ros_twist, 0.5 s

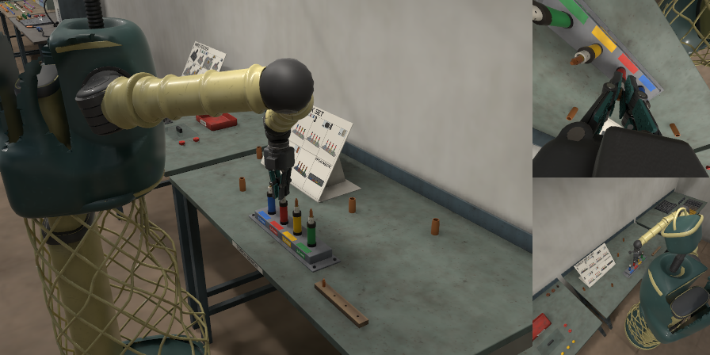R 528 -114 154, 0 0 -100, -73 68 0, 8. Base. Camera 252 -1682 957, 13 89 -43, 98 -17 -5

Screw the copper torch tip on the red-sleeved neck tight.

twist: {linear: {x: -0.006, y: 0.012, z: 0.000}, angular: {x: 0.00, y: 0.00, z: -1.26}}
gripper: {position: 0.000}
cmd_vel: {linear: {x: 0.000, y: 0.000}, angular: {z: 0.000}}
